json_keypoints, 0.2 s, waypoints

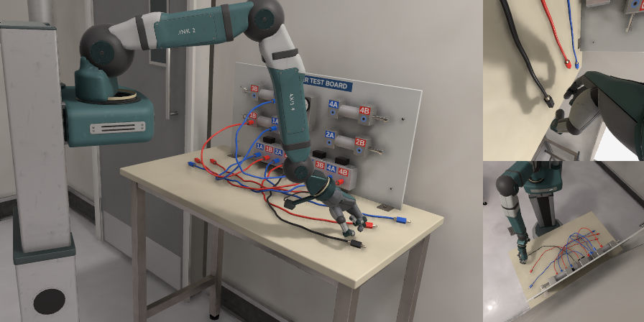R 620 -243 885, 23 -65 -72, 92 39 -6, 16, tips 17 25 106, 17 69 108, 6 43 74. Base. Camera -115 -1030 1396, 42 85 -31, 90 -43 5
{"arm": {"points": [592.9, -164.5, 971.6, 603.6, -249.7, 885.9, 636.9, -235.8, 883.8], "thumb": [16.9, 25.0, 106.1], "index": [17.1, 68.9, 107.6], "middle": [5.8, 43.3, 74.4]}, "base": [0.0, 0.0, 0.000]}

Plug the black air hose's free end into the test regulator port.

{"arm": {"points": [593.0, -164.3, 952.4, 603.7, -249.7, 866.8, 636.8, -235.8, 864.7], "thumb": [16.9, 25.2, 106.0], "index": [17.1, 69.2, 107.6], "middle": [5.8, 43.4, 74.6]}, "base": [0.1, 0.0, 0.000]}
